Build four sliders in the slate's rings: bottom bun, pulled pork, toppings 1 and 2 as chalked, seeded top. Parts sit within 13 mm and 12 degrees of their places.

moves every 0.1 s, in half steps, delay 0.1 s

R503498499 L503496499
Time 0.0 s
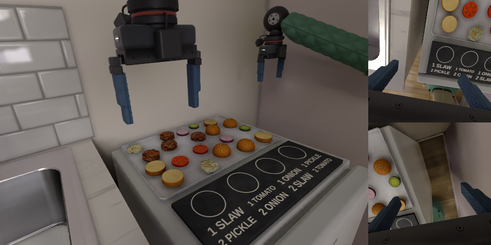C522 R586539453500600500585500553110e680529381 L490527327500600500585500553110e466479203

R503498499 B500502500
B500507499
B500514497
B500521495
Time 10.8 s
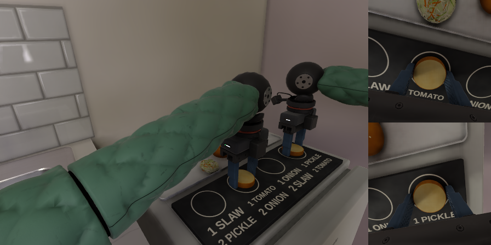C522 R578581381500600500582500557068e681534308 L531581349500600500582500557068e449535253

L499496497
R498484499 L499484497
R498462499 L499466497
R480448508 L485448507e488480521
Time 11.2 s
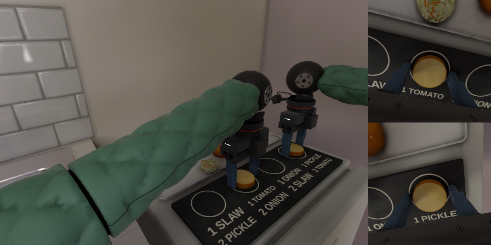C522 R578578381500600500582500557068e681534308 L532578349500600500582500557068e449534254

R449444521 L462438520
R419452536 L437440534
R404462543 L420456542
R403474545 L412472546
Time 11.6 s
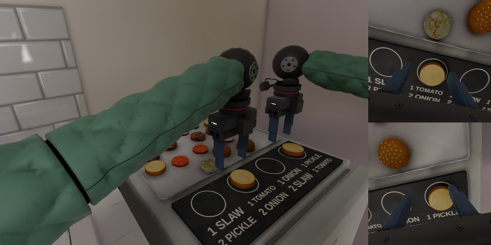C522 R565569388500600500582500557068e667535317 L521568355500600500582500557068e443528257

R402478544 L408484548
R402482544 L408490548
R402488544 L411494548e474466516
R403492545 L411498548
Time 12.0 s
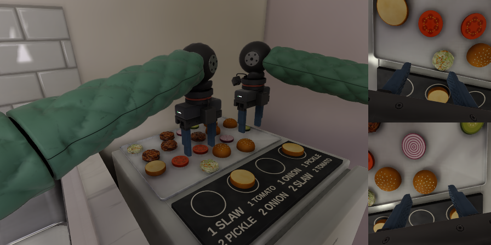C522 R544567398500600499582500557068e647534327 L502566366500600499582500557068e436522258

R403496545 L410502550
R403500545 L411510548
R403504545 L411512548
R404510543 L412516546
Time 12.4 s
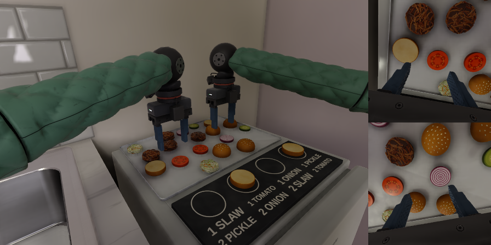C522 R524567407500600499582500557068e626530334 L483568376500600499582500557068e432517260

R411516541 L419518544
R431524530 L437520534
R452528520 L457522524e507488522
R479524510 L478518511
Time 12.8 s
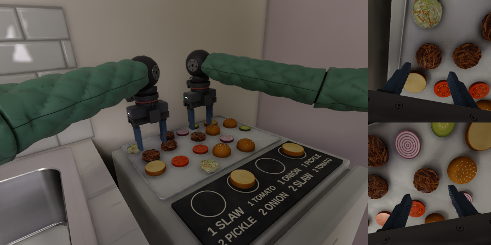C522 R509573414500600499582500557068e610527338 L470573384501600499582500557068e432514263

R495510504 L491508503
hold
L501496498
hold
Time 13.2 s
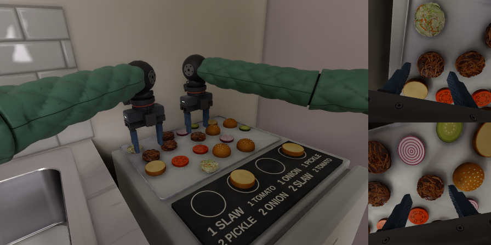C522 R508574415500600500582500557068e609527337 L468574385500600500582500557068e431514263

hold
hold
L504498501
hold
L506496499
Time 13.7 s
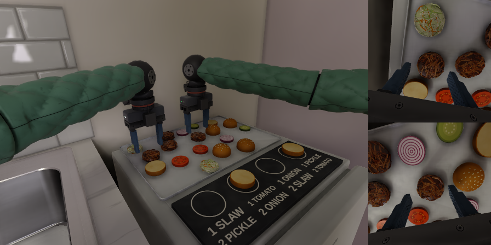C522 R508574415500600500582500557068e609527338 L468575385500600500582500557068e432514263

hold
hold
R503512499 L501512498
R503526499 L499526497
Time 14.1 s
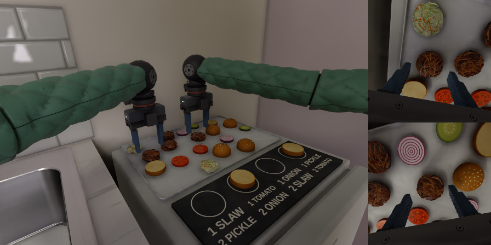C522 R508574415500600500582500557068e609527337 L469574385500600500582500557068e432514263

R503534499 L499534497
R503528499 L501528498
R503522499 L502522497
R503516499 L502514497
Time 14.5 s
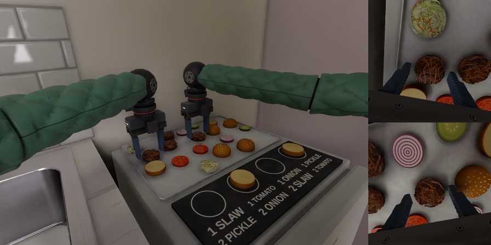C522 R508581416500600500582500557068e608528336 L469581385500600500582500557068e434516263

hold
hold
hold
hold
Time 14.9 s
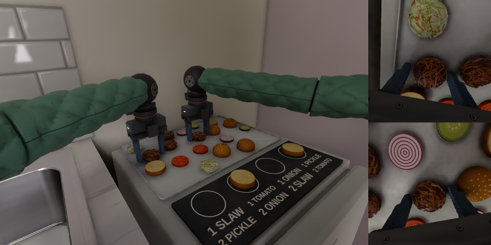C522 R508583416500600500582500557068e608528336 L469583385500600500582500557068e434517263

R501498498501500498487 L501498498500500500488
hold
hold
hold
hold
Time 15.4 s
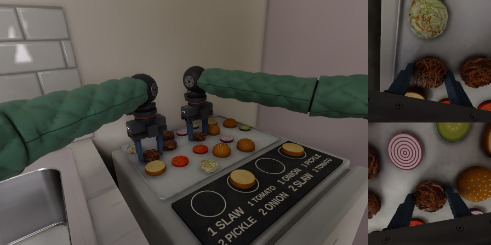C522 R508583416501600500582499557056e608528336 L469583385500600500582500557056e434517263

hold
R502496497
hold
hold
R501496498
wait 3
R501472498 L501476498
R504446498 L506456495502500501500
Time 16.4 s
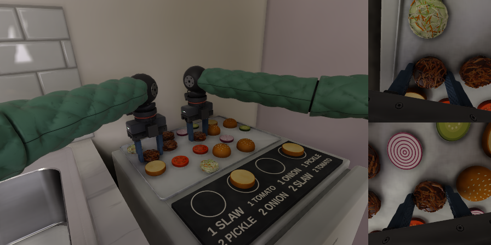C522 R508583416501600500582499557056e608528336 L469583385500600500582500557056e434516263

R518420491499492502500 L530442482
R536414479499484502500 L557448464e501498503
R564426467500478500500 L578460454
R586450457500478500500e584500502 L585470451
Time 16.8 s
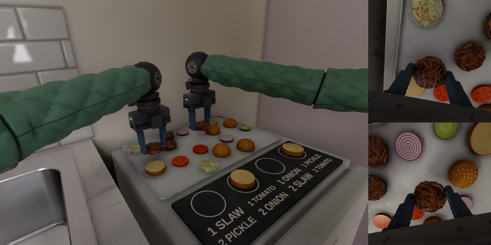C522 R513568413500600500578500563056e618527338 L476573381500600501582500557056e432516261

R603476450500478500500 L591482449
R603490450500478500500 L590488450
R604502448498478499500 L590494448
R602508447498480499500 L590494448
